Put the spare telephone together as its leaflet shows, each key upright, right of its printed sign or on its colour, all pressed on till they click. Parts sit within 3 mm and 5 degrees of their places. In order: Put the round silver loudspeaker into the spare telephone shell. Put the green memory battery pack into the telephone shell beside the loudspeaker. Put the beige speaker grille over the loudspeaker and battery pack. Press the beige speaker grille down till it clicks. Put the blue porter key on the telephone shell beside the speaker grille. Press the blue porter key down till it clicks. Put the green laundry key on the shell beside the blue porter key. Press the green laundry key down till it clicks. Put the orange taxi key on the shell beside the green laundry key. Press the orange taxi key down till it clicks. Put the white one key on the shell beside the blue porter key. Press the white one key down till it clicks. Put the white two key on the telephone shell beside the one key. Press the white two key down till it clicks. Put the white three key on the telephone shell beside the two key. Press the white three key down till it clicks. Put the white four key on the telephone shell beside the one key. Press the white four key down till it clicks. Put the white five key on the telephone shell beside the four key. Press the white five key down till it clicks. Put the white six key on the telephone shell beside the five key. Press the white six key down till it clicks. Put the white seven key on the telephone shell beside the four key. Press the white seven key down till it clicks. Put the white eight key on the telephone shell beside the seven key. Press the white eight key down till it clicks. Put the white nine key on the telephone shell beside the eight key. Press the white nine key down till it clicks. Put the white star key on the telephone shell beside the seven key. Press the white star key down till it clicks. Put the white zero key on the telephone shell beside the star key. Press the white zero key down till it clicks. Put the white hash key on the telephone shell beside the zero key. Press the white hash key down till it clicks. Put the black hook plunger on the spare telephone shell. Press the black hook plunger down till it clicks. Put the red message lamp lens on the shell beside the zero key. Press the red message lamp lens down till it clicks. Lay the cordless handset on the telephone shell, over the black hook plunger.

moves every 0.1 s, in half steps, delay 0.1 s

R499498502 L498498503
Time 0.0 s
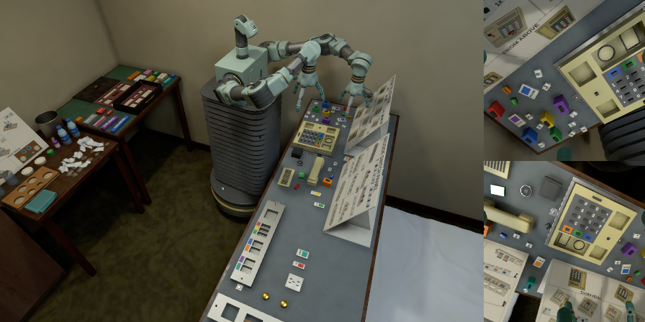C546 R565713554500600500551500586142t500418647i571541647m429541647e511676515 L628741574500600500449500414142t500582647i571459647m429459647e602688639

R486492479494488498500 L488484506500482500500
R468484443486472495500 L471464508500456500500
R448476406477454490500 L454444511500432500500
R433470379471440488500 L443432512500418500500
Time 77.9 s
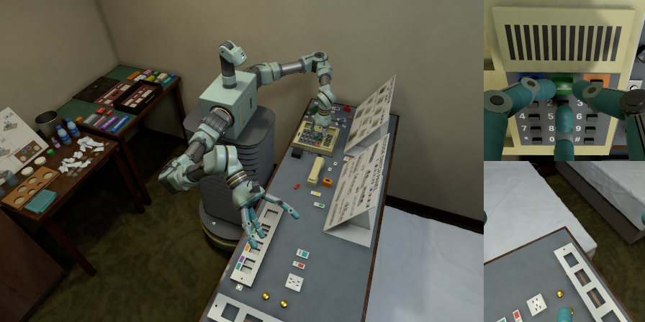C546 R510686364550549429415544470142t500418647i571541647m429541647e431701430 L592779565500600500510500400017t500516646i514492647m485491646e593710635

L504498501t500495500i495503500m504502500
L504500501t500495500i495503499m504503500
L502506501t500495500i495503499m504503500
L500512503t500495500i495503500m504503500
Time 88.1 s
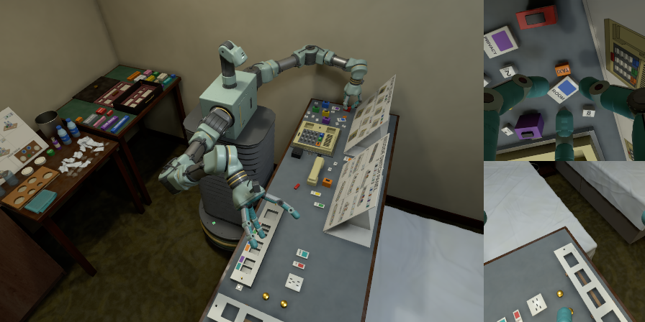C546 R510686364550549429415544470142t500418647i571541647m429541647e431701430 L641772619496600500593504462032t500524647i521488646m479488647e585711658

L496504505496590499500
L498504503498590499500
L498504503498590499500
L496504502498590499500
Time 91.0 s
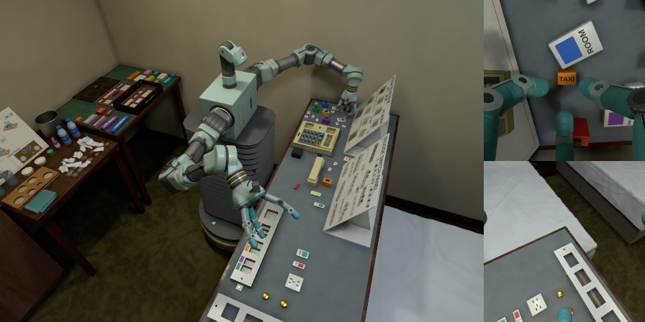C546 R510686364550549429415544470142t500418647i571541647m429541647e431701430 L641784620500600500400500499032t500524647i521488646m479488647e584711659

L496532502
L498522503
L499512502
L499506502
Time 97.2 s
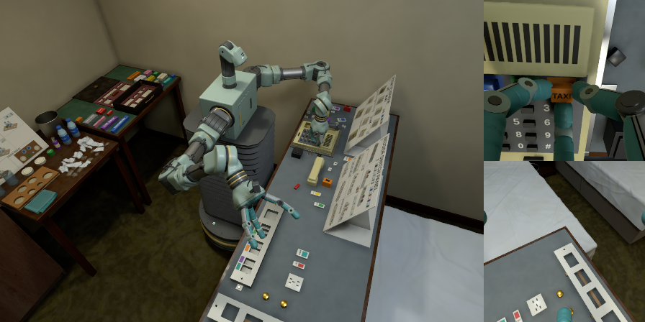C546 R510686364550549429415544470142t500418647i571541647m429541647e431701430 L587783557500600500512500401013t500515647i516489647m492495644e595719627

hold
hold
L499498502t500495498i495506497m501500500
Lt500501500i499500500m501500500
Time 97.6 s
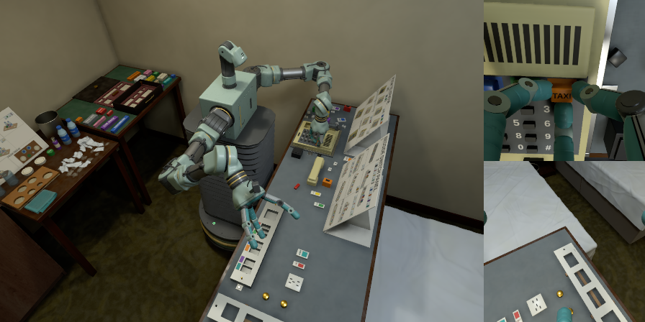C546 R510686364550549429415544470142t500418647i571541647m429541647e431701430 L587783557500600500512500401013t500515647i516489647m492494644e595719626

Lt500502500i501499500m499499500
Lt500503500i503499500m497498500
Lt500503500i504498500m496498500
Lt500505500i505498500m493497501
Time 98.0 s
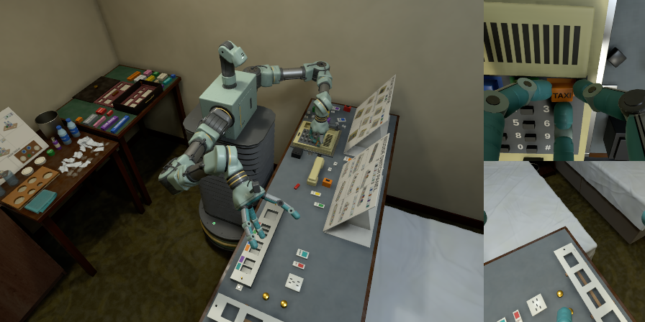C546 R510686364550549429415544470142t500418647i571541647m429541647e431701430 L587783556500600500512500401018t500519647i517488646m490493644e595719626

Li506498500m493497501
Li506498501m494497502
Li506498501m496498502
Li506499501m497498501
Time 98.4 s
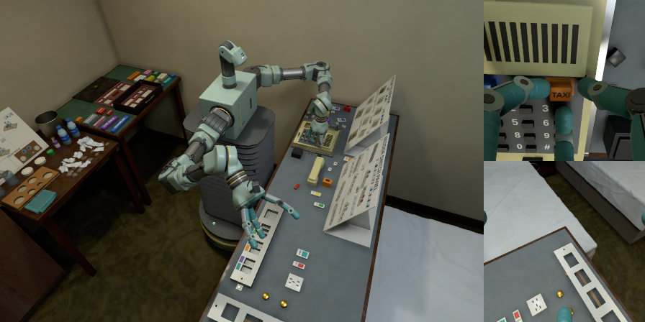C546 R510686364550549429415544470142t500418647i571541647m429541647e431701430 L587783556500600500512500401027t500523647i519488646m484490645e595719626

L500492503m496498501
L499478504i506499502m495498502
L499472504m496498502
Li501499501m499500501
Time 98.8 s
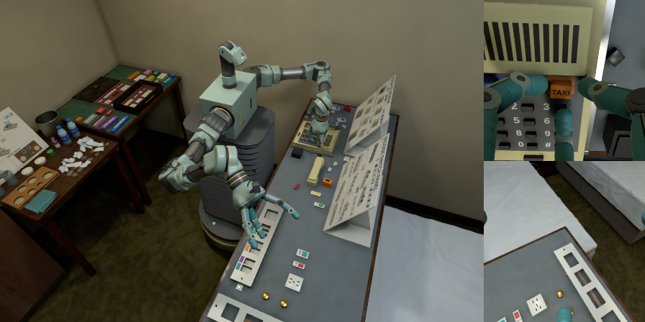C546 R510686364550549429415544470142t500418647i571541647m429541647e431701430 L588781557500600500512500401033t500523647i525487647m480488647e595718627

Li495501500m501500500
Li494502499
hold
hold
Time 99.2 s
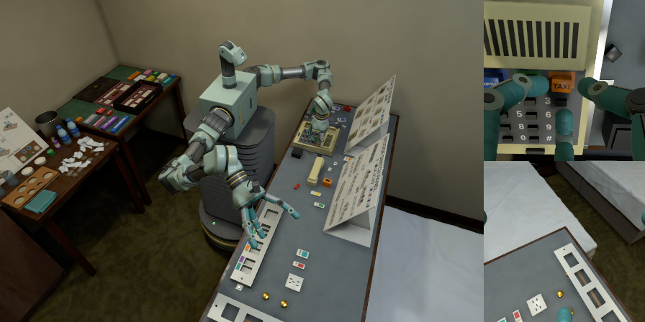C546 R510686364550549429415544470142t500418647i571541647m429541647e431701430 L587779557500600500512500401030t500523647i520489647m480488647e595717627

L502498501t500494500i496502500m505503500
L503498502i495502500
L506496502t500494499i495502500m506503499
Lt500494499i495503499m506504499
L506496502t500494500i495503500m505503500
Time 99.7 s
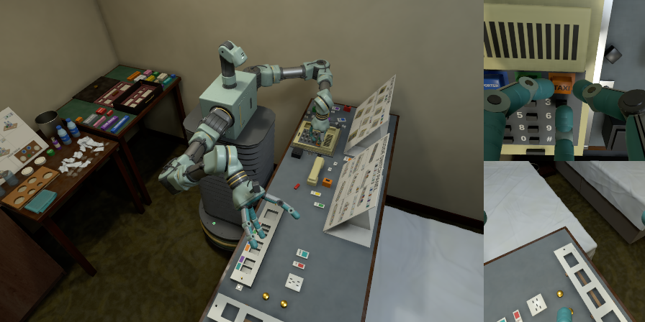C546 R510686364550549429415544470142t500418647i571541647m429541647e431701430 L588779557500600500512500401019t500517647i516490647m485491647e595717627

L505500504i496503500m504503500
L505504504t500495500i496502500m505503500
L502510504t500494500i495503500m505503500
L500516503t500494500m505503500
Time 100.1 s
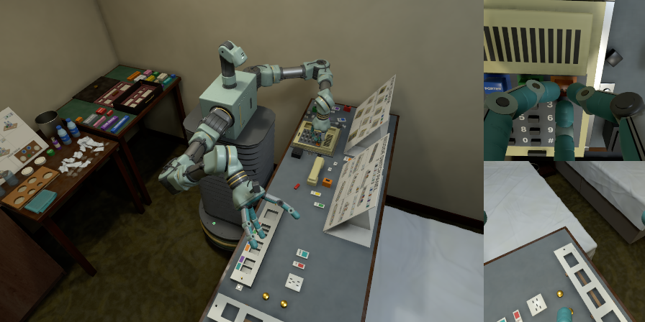C546 R510686364550549429415544470142t500418647i571541647m429541647e431701430 L589780557500600500512500401005t500510647i511494647m491495647e595717627

L499522502t500495500i495503500m505503500
L499522502i495503499
L500516503t500496497i495503497m505504497
L500490503t500492495i491505494m510506494
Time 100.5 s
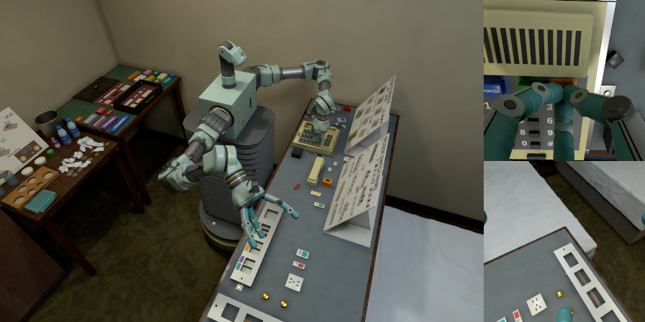C546 R509686364550549429415544470142t500418647i571541647m429541647e431701430 L589780557501600500512500401000t500506648i508495648m494495648e595718627

L500460503t500489495i488507493m512508493
L500454503
L498460503t500490495
L495482504
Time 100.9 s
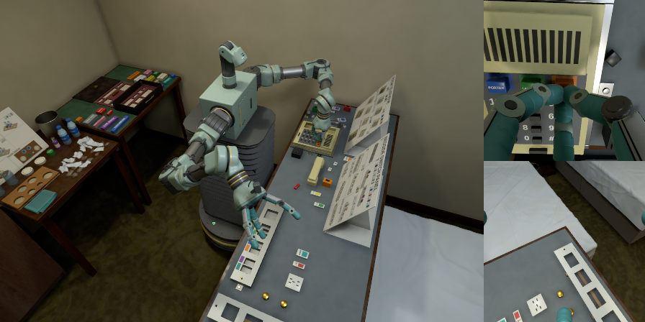C546 R510686364550549429415544470142t500418647i571541647m429541647e431701430 L590776557500600500512500401000t500505647i507496647m494496648e595714627

Lt500491495i490506494
Li489507493
hold
Lt500493497i493505496m508506495 B500497500
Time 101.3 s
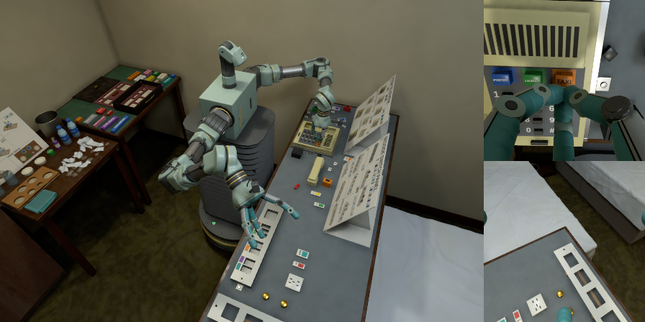C546 R510686364550549429415544470142t500418647i571541647m429541647e431701430 L589775557500600500512500401000t500505647i507496647m494496648e595714627

Lt500496497i495503497m505504496 B500487501
B499473501
B498460501
B498450501
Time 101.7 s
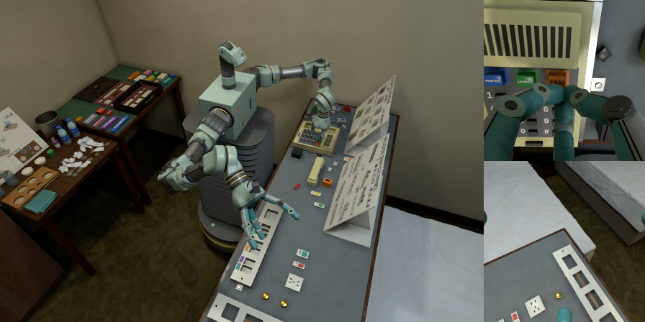C546 R508684359550548428415543470142t500418647i571541647m429541647e427701421 L587775552500600499512499401000t500506647i507496647m494496647e590714618

Lt500495498m506503497 B499445501
B499446501
Li495502497 B498452501
B498460501
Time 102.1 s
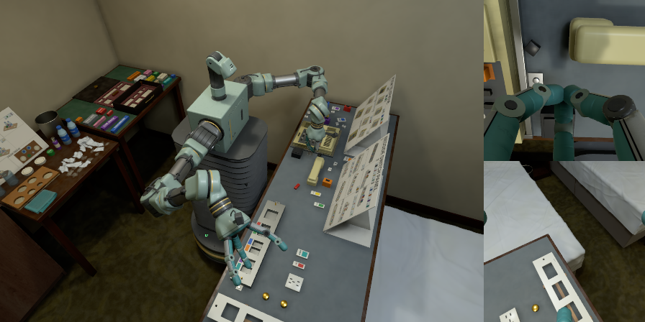C546 R498687338551549429415544470142t500418647i571541647m429541647e419701406 L576774532501600500512500401000t500506647i507496647m494495647e582714603

Lm505503497 B499472500
Lt500496498 B500487500
hold
hold
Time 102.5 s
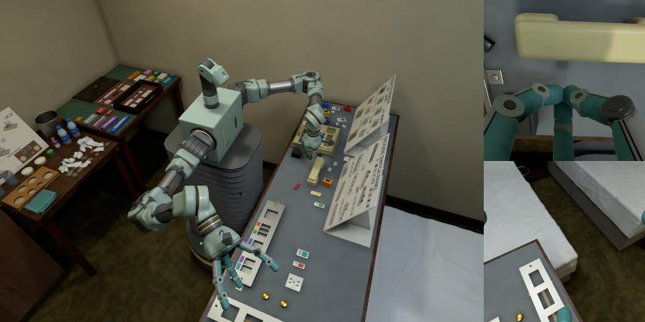C546 R493686328551549429416544470142t500418647i571541647m429541647e414701395 L571775521500600500513500401000t500506647i507495647m494495647e576714593

hold
hold
hold
hold
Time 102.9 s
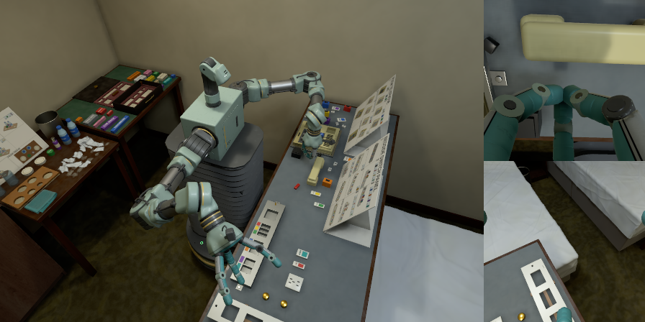C546 R494686329551549429415544470142t500418647i571541647m429541647e414701395 L572775522500600500513500401000t500506647i507495647m494495647e577714592

hold
hold
hold
Lm505503497
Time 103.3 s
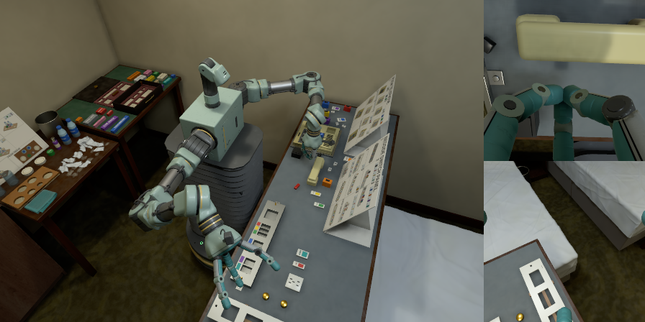C546 R493686329551549429415544470142t500418647i571541647m429541647e414701395 L572775522500600500513500401000t500506647i507495647m494495647e576714592

hold
Lt500497497
L499498504
L505492534t500501498i499501498m501501498
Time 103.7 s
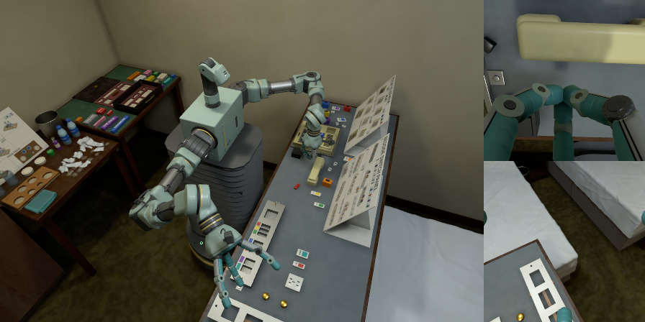C546 R493686328551549429415544470142t500418647i571541647m429541647e414701395 L571775522500600500513500401000t500506647i507495647m494495647e577714592

L513484572500502500500t500510500i507496500m492495500
L523482612t500517500i513492500m486491500
L527486640500504500500t500517501i513492501m486491501
L529490654500504500500t500510500m490495500
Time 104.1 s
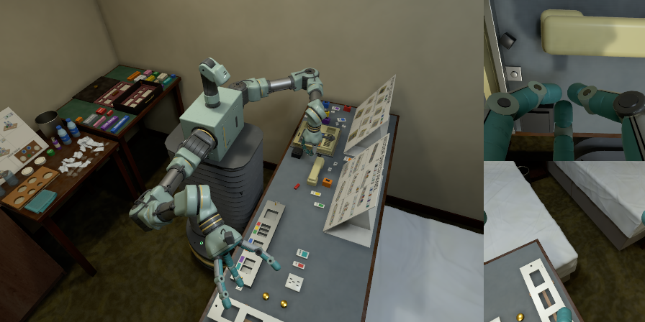C546 R493686328551549429415544470142t500418647i571541647m429541647e414701395 L573773531500600500512500401013t500516646i512493646m488492646e575713601

L530494660500504500500
L530496660500504500500
L531498661500504500500t500499500
L531498661502504501500
